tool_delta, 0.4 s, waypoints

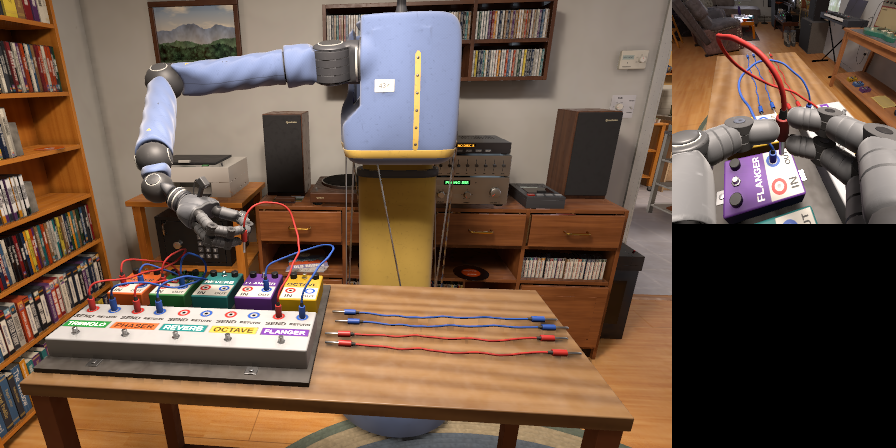R -223 336 899, 86 36 -35, -38 1 -92, 6, tips 0 -16 159, 15 12 160, -15 13 161. Base. Camera 537, 0 33 95, 100 1 0

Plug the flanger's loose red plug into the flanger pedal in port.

R434500522498512499494t500513492i500491494m500487493 B500500500
